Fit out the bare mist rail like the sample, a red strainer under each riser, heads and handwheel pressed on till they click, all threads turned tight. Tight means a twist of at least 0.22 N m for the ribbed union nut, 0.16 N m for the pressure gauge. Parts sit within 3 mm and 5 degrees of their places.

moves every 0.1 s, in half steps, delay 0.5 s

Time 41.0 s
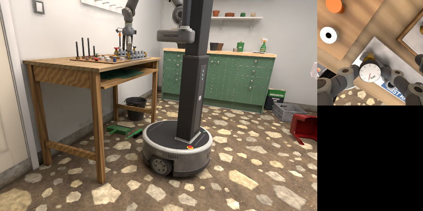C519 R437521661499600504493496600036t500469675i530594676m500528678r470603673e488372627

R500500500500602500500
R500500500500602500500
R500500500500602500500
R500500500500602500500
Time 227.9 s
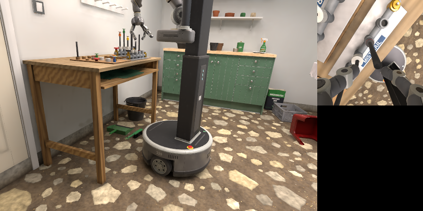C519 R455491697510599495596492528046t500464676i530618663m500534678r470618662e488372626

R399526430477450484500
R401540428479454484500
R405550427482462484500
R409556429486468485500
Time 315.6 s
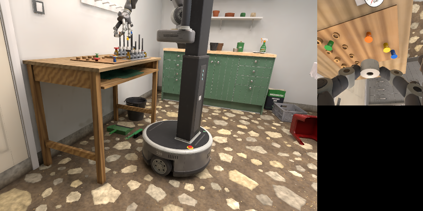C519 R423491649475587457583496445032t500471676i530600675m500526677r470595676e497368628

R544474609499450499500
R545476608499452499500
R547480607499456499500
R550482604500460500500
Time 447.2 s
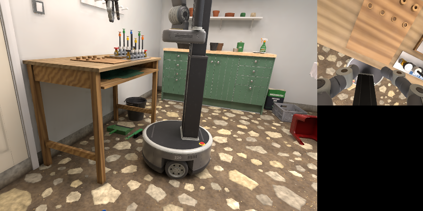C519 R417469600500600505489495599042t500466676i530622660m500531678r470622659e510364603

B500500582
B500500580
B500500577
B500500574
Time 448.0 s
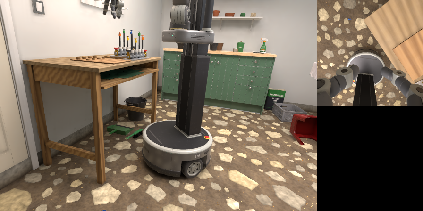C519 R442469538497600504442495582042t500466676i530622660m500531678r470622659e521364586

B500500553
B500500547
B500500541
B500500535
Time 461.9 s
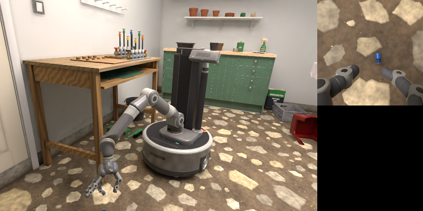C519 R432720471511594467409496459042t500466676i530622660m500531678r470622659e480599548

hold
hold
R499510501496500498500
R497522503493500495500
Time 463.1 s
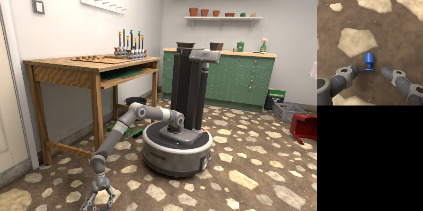C519 R426745469517590459412496453042t500466676i530622660m500531678r470622659e467618549

Rt500505500i500503497m500492500r500502498
Rm500490500
Rm500495500
Rt500505500m500496500r500503497
Rt500505500
Rt500505500
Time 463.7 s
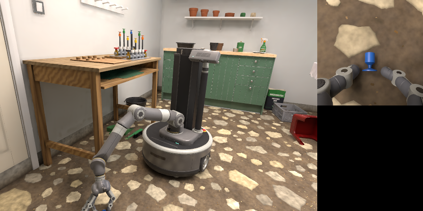C519 R426747469517589459412495453042t500467676i530622660m500531678r470622659e467620549

Rt500502499m500496499
Rt500507498i500501499m500488496r500501499
Rt500512496i500497503m500480493r500497503
Rt500507497i500493506m500489496r500493506
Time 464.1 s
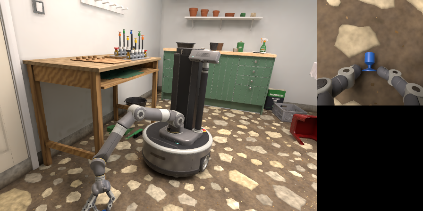C519 R426747469517589459412496453029t500471676i530621660m500524678r470621660e467620549

R500494500t500506498i500492506m500493497r500492506
R500480500i500492506r500492506
R503468500506500503500i500494504r500494504
R508464503515500508500i500495503r500495503
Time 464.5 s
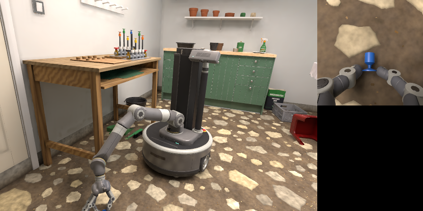C519 R426747469517589459412495453025t500473676i530620661m500521678r470620661e467620549

R515468508525500512500m500491497r500497502
R519476515532500517500t500508498i500496503m500488497r500496502
R523486516535500517500t500509497i500494503m500486495r500496503
R522492515536498518500t500511497i500496502m500484495r500497502
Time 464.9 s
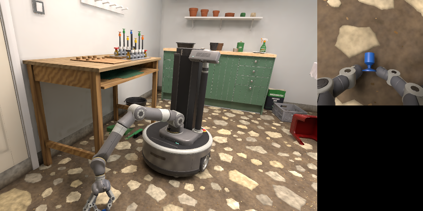C519 R426745469517590459412495453025t500473675i530611668m500522677r470611668e468616548

R522494515535498520500t500512496i500499500m500482493r500498501
R521496514535500520500t500513495i500497501m500480492r500502498
R519498515536500518500i500496502
R521500514536500518500t500514496i500495502m500479492
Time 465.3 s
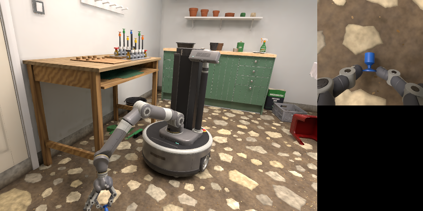C519 R429739472508597477412496453025t500473675i530607671m500521677r470606671e483609538

R521500514535500520500t500513496i500495502
R521502514535498520500
R519502512535498520500
R519502512535500520500
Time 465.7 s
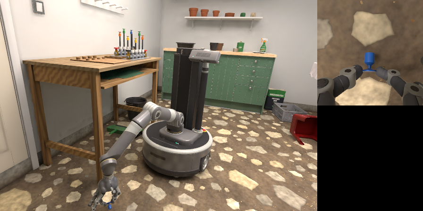C519 R433738476494600502413496451024t500474675i530601673m500521677r470600675e498611526

R521504514535500520500
R521504516535500520500
R522506518535500520500
R522506518533500521500
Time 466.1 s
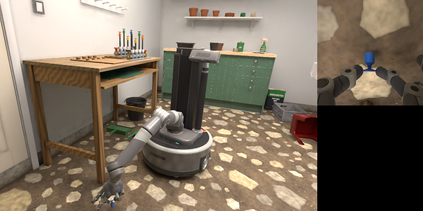C519 R437737479480594527414496450024t500474675i530596676m500521677r470601675e511619517

R525508521535498520500
R527506524533498518500
R529508525526500517500
R526512525517500509500
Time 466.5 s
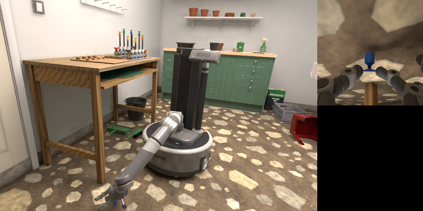C519 R442738483468581550414497449024t500474675i530596676m500521677r470601675e521632511

R519510521508500503500
Rt500511497i500498501m500482494
Rt500507498m500489496r500506496
R500500500t500505499m500491497
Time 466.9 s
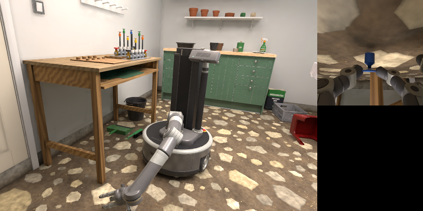C519 R447738488457561566415497447024t500474675i530596676m500521677r470601675e530645508

hold
R500504500
R500510500r500506496
R500516500
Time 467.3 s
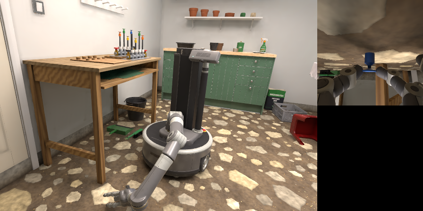C519 R450740491455556569415497447024t500474675i530595676m500521678r470601675e533646508

R500516500499500499500
R500512500
hold
hold
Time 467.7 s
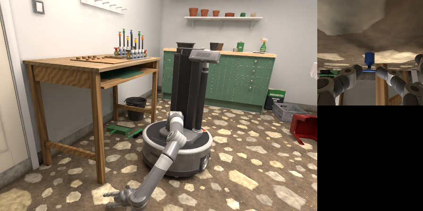C519 R450740491455556570415497447025t500473676i530594676m500521678r470601674e532647508

Rm500492498r500505497
Rt500502499m500497499r500502499
Rt500499500m500501500r500501500
Rt500498500m500502500r500499501
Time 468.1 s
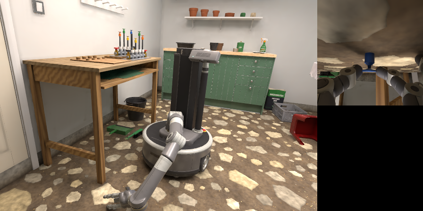C519 R450743491455557569415497447025t500473676i530594676m500521678r470602674e532649508

Rt500496500m500503500
Rt500495500m500504500
Rt500494500i500515492m500507500r500509494
Rt500497500i500517491r500512492
Ri500517490m500505500r500518487
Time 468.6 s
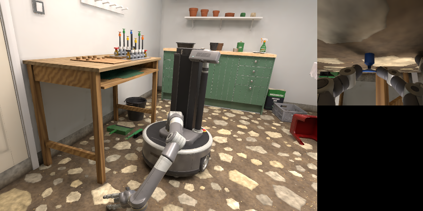C519 R450743491455557569415497447027t500472676i530594676m500523678r470603674e532649508

Ri500516489r500513491
Ri500514490m500501500
Ri500510492
Ri500505496r500507494
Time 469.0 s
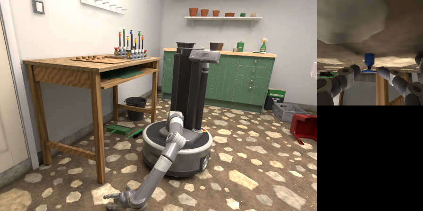C519 R450743491455557569415497447038t500467676i530601673m500528678r470604673e532649508

Ri500503498r500507494
R499498501
R499498501494500497500i500501499r500503497
R499496501486500491500
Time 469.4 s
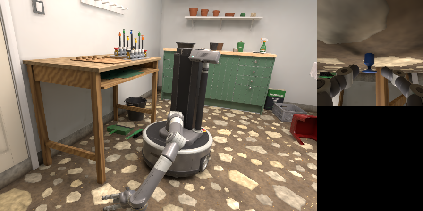C519 R450743491455557569415497447042t500466676i530622660m500531678r470617664e532649508

R498494504478500488500i500501499
R498492504471500483500r500503497
R500492503468500480500e488412517
R498494504467500482500
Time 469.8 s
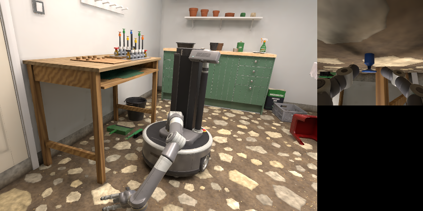C519 R450743491455557569415497447042t500466676i530624658m500531678r470624658e532647508

R498500507467500482500
R497502506468502480500
R497508506468500480500r500504496
R497512506467500482500
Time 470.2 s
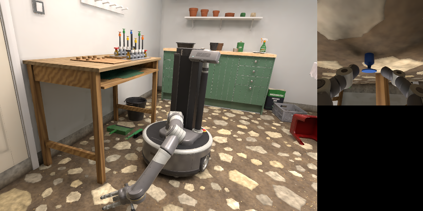C519 R450742492462573557415497448042t500466676i530623658m500531678r470621660e530630510

R498512507467500482500
R497510508467500482500
R495510507468500480500
R497508506470500482500
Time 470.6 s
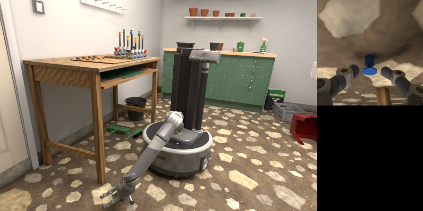C519 R450743492474589537414496449042t500466676i530623658m500531678r470622660e522614516

R498504504476502486500
R497500503483502491500
R499500501490500495500
hold
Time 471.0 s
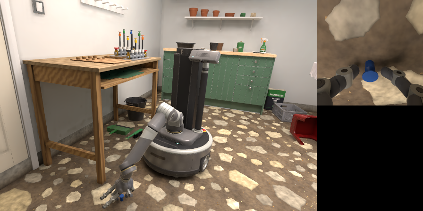C519 R449746494486598514414495449042t500466676i530623658m500531678r470622660e507603526

hold
hold
Rt500508500m500492500r500503497
Rt500512500m500488500
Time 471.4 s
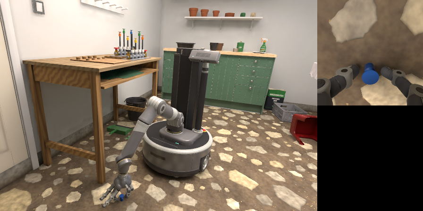C519 R449747494495600498413495451042t500466676i530623658m500531678r470622660e498599534

Rt500512500m500488500
Rt500502500m500498500
Rt500506498i500499500m500491497r500502498
Rt500502500i500502498m500498500r500504496
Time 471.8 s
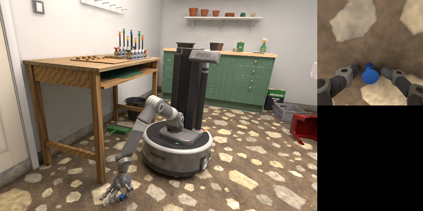C519 R449747494495600497413495451039t500468676i530623658m500530678r470622660e497599534

Rt500507498i500501499m500491497r500502498
Rt500511496i500499501m500484494r500499501
Rt500515494i500494505m500477490r500495504
Ri500492506m500479491r500493505
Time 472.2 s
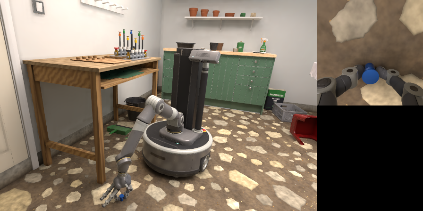C519 R449747494495600498413495451020t500477676i530622659m500520678r470621661e497599534

R500490500i500492506m500479491r500493505
R500472500i500493505r500492505
R501446501i500493504r500492505
R506420503i500494504r500492505
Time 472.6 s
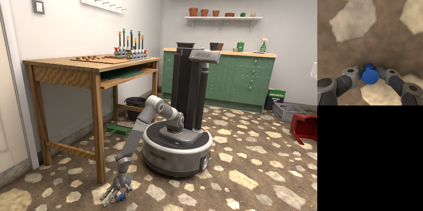C519 R449747494495600498413495451015t500479675i530619662m500518677r470618663e497599534

R513400505i500495503r500492504
R524392508501502499500i500494503r500494503
R533392513501504499500i500497502r500495502
R545396516501508499500i500497502r500495502
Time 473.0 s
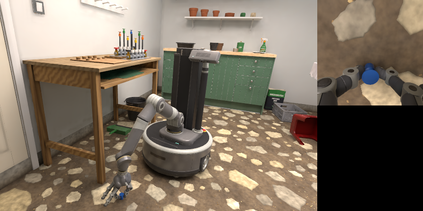C519 R449741494495600497413494451015t500479675i530609669m500517677r470608670e499594537

R553400519501508499500i500497501r500495502
R559404522501508499500i500499500
R564408525501510499500i500499500r500498501
R568410524501510499500i500497501
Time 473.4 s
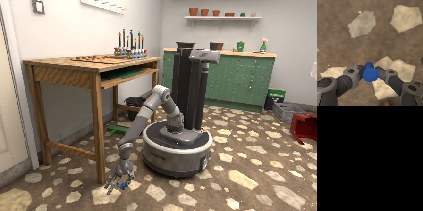C519 R454718496495600497412494452013t500480675i530602673m500516677r470600674e509579546

R570412525503508497500
R571412527503508497500
R571416527503506500500i500497501
R570418525503504500500
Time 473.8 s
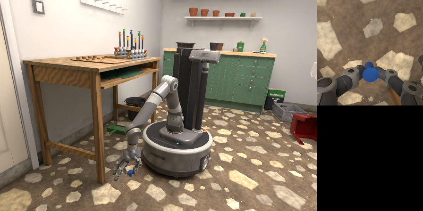C519 R467696500495600497409494458013t500480675i530601674m500516677r470595676e522566561

R561432522
R545452516
R525472509
R508488503
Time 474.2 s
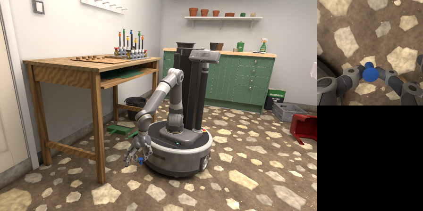C519 R482677506495600497407494464013t500480675i530596675m500516677r470595676e532557580

hold
hold
hold
R500498500
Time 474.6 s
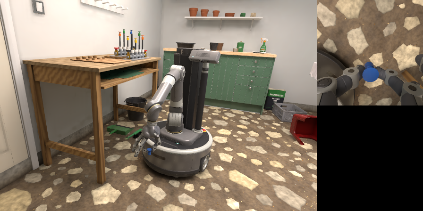C519 R492665510495600498407494464013t500480675i530595676m500516677r470595676e535555592

R500494500e500492500
R500488500e500486500
R500482500e500480500
R501476499e500474500
R500468500e500466500
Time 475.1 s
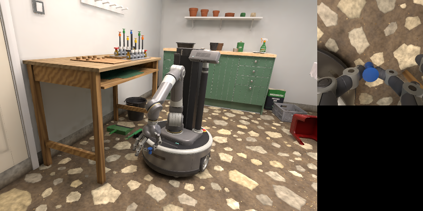C519 R492665510495600498407495464013t500480675i530595676m500516677r470595676e535555592

R500464500e501462499
R500458500e501460501
R500452500e501460504
R500452500e501460504
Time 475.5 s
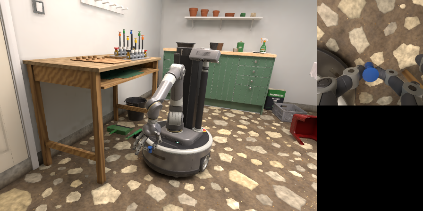C519 R492661510495600498407495464013t500480675i530595676m500516677r470595676e535550592

R501456499e500460503
R499460501e500460500
R499460501e500460500
R501460499e500460500
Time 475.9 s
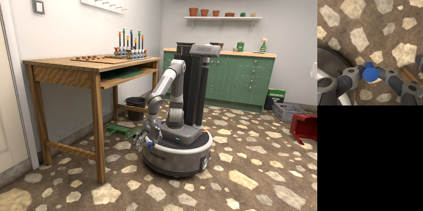C519 R492653510495600498407495464013t500480675i530595676m500516677r470595676e535542592

R500458500e500460500
R500462500e500460500
R500462500e500460500
R499462501e500460500
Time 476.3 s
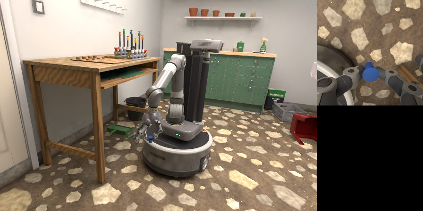C519 R492643510495600498407495464013t500480675i530595676m500516677r470595676e535533592

R500458500e500460500
R500460500e500460500
R500462500e500460500
R500464500e500460500
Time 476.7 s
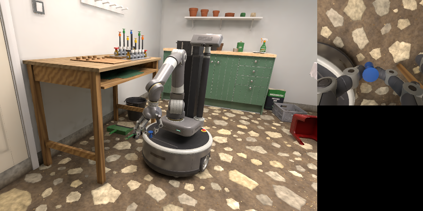C519 R493634510495600498407495464013t500480675i530595676m500516677r470595676e535524592

R500462500e500460500
R500458500e501460501
R500458500e501460501
R500460500e500460500
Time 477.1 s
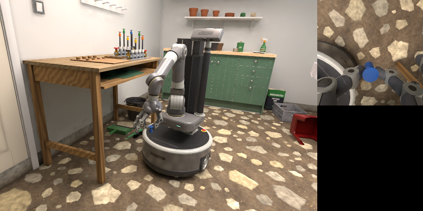C519 R493625510495600498407495464013t500480675i530595676m500516677r470595676e535515592

R500462500e500460500
R500462500e500460500
R500462500e500460500
R500458500e500460500
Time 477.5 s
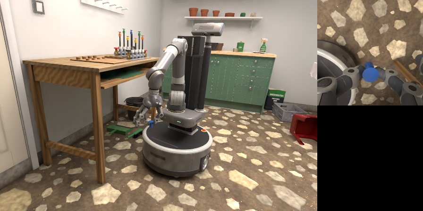C519 R493616510495600498407495464013t500480675i530595676m500516677r470595676e535506592

R500458500e500460500
R500462500e500460500
R500462500e500460500
R500460500e500460500
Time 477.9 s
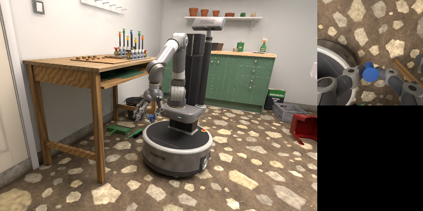C519 R493607510495600498407495464013t500480675i530595676m500516677r470595676e535497592

R500460500e500460500
R500460500e500460500
R500460500e500460500
R500460500e500460500
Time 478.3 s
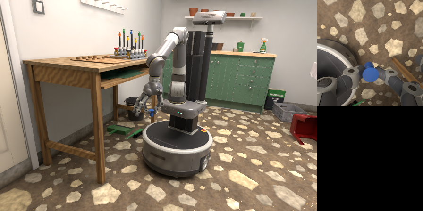C519 R493598510495600499407495464013t500480675i530595676m500516677r470595676e535488592

R500460500e500460500
R500458500e500460500
R500460500e500460500
R500460500e500460500
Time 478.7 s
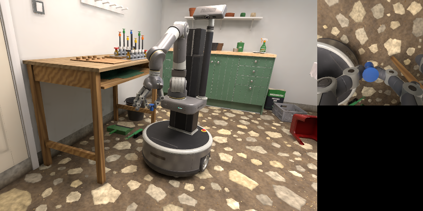C519 R493589510495600498407495464013t500480675i530595676m500516677r470595676e535479592

R500462500e500460500
R500462500e500460500
R500462500e500460500
R499464501e500460497
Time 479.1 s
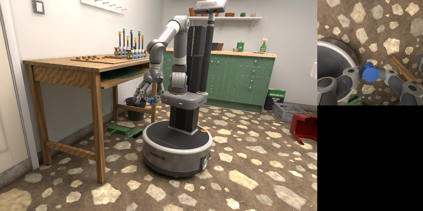C519 R493580510495600498407495464013t500480675i530595676m500516677r470595676e535470592

R499470501e500460494
R500478500e500470497
R500484500e500482500
R500490500e500490500
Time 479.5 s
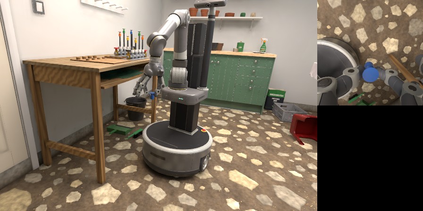C519 R493572510495600498407495464013t500480675i530595676m500516677r470595676e535462592

hold
hold
hold
R500496500
